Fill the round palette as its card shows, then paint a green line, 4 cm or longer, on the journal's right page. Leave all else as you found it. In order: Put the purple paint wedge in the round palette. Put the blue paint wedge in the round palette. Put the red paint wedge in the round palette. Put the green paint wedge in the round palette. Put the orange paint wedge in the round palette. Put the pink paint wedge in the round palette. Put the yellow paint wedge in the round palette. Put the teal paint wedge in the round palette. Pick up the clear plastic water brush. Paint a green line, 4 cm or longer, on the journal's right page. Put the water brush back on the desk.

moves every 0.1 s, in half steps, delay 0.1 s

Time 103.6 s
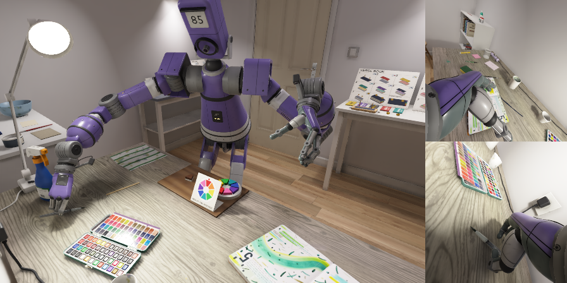C524 R364648423472596491531500405015t517525606i517569608m507543574r490540566e387577516 L552574400427562473453482586096t515512623i521394624m504394625r487393622e607593478

R500514500
R498510500
hold
hold
Rt500501500i500499500
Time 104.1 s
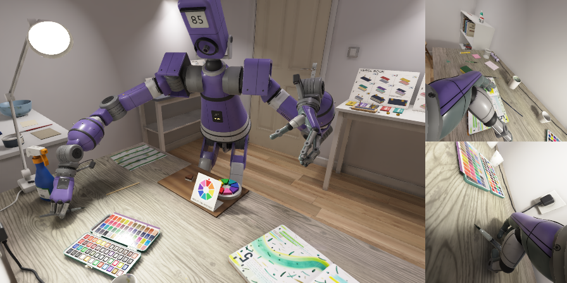C524 R364651423472596491531500405015t517526606i517568607m507543574r490540566e388578515 L552574400427562473453482586096t515512623i521394624m504394625r487393622e607594478

Rt500505500i500495500
hold
Ri500495500
Ri500495500
Rt500501500
Rt500502500i500496500
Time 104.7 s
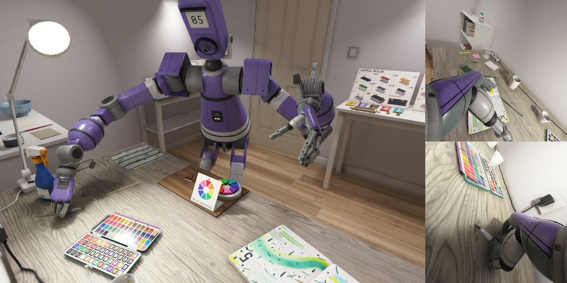C524 R364651423472596491531500405006t517531606i518561607m507543574r490540566e388578516 L552574400427562473453482586096t515512623i521394624m504394625r487393622e607594478

Rt500503500i500496500
Rt500504500i500496500
Rt501501500i500500501
R500502500t501501499i500499499m500500499r500500499
R500504500t501502498i501497498m500500497r500500497
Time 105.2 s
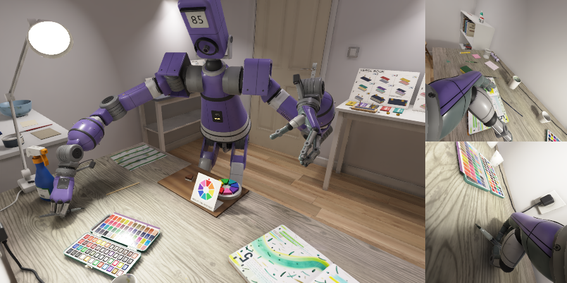C524 R364651423472595491531500405003t517533606i518559607m507543574r490540566e388578516 L552574400427562473453482586096t515512623i521394624m504394625r487393622e607594478

hold
Rt500503499i500496499m500500497r500500497
Ri500496499m500500497r500500497
Rm500500497
R500504500m500500497r500500497
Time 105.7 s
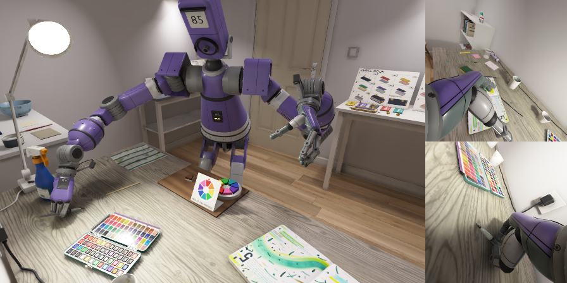C524 R364651423472596491531500405002t518533606i518558607m507543569r490541561e388578515 L552574400427562473453482586096t515512623i521394624m504394625r487393622e607594478

hold
Rm500500497r500501497
hold
hold
Rm500501499r500501499
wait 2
R500494500
R500488502
R500482500
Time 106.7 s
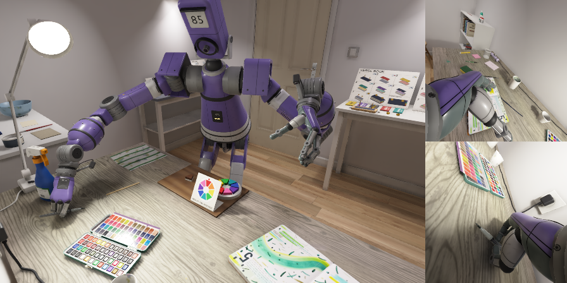C524 R364650423472596491531500405003t518533606i518558608m507544565r490542557e387577516 L552574400427562473453482586096t515512623i521394624m504394625r487393622e607594478

R500480500t500501499i501498499m500500501r500500501
R500480500m500500502r500499502
R500480498
R500478500i500498499m500500502r500499502
R506472503
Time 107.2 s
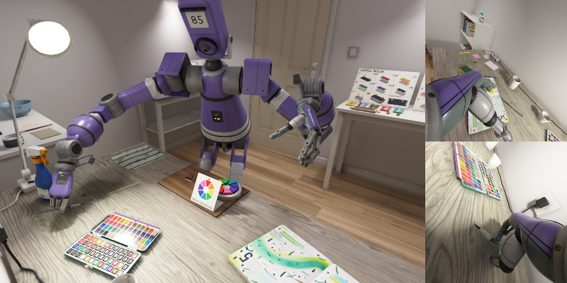C524 R364644423472595491531500405003t518533606i519558608m507544567r490541559e386575518 L552574400427562473453482586096t515512623i521394624m504394625r487393622e607594478

R523470508
R540470514
R549472520
R553474522
R553476520
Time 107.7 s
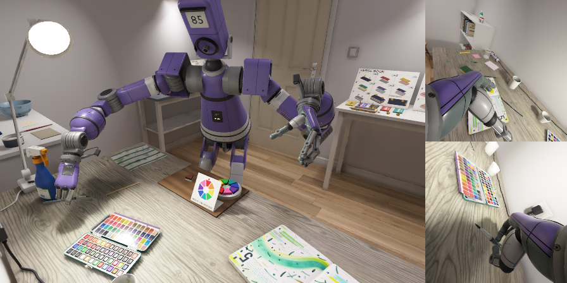C524 R375637427471595491531500405003t518533606i518558608m507544567r490541560e383570525 L552574400427562473453482586096t515512623i521394624m504394625r487393622e607594478

R553476520t500502499i501497499
R546478517m500500499
R536482515t500503498i501496498r500501499
R519492508m500500498r500501498
Rt500502499i500497499m500500499r500501499
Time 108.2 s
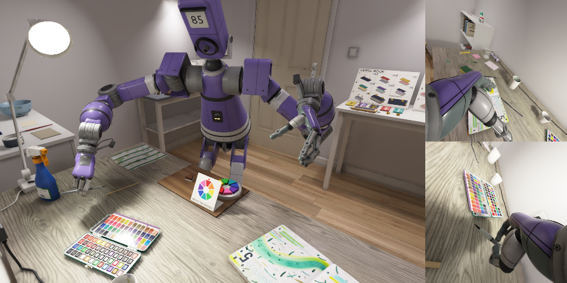C524 R385631431471595491531500405003t518533606i519558608m507544567r490542559e382567530 L552574400427562473453482586096t515512623i521394624m504394625r487393622e607594478

Rm500500501
Rr500499501
R504498501500498500500
R520494504498488502500
R539490508495478505500
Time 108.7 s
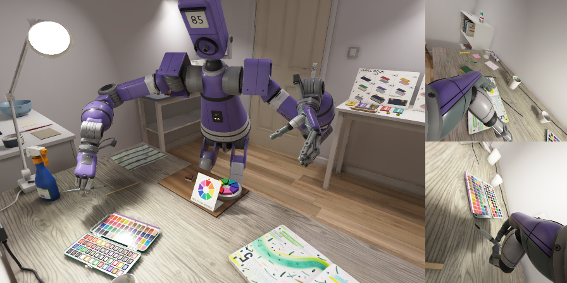C524 R386631432472595490532500405003t518533606i519558608m507544567r490541559e382567530 L552574400427562473453482586096t515512623i521394624m504394625r487393622e607594478

R555488511495468507500
R561486512493464507500
R563484510493464507500
R563484510493464507500
R561486512493464505500
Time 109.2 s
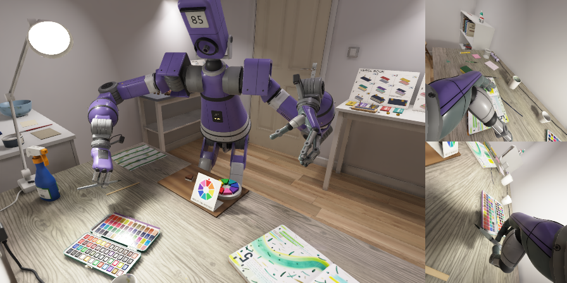C524 R403627434471592473563497422003t518533606i519558608m507544567r490541559e381565533 L552574400427562473453482586096t515512623i521394624m504394625r487393622e607594478

R561486512493464505500
R561486510493464507500e499492496
R561486510493464507500
R561484510493464507500
R563484512493464507500
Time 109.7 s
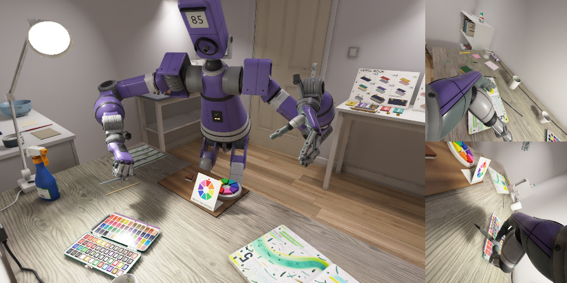C524 R420623436477588458585497448003t518533606i519558608m507544567r490541559e381564533 L552574400427562473453482586096t515512623i521394624m504394625r487393622e607594478

R565484512493464507500
R567486511493464505500
R579486513493462503500
R587484515491464502500
R595484514490464500500
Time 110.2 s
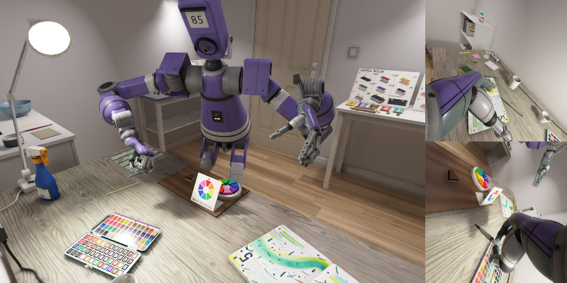C524 R439619439488584446597499477003t518533606i519558608m507544567r490541559e382566529 L552574400427562473453482586096t515512623i521394624m504394625r487393622e607594478

R599484515490466500500
R603484516492466500500e514520450
R605484516492466498500e517520444
R601484513490466498500
R605484514490466498500
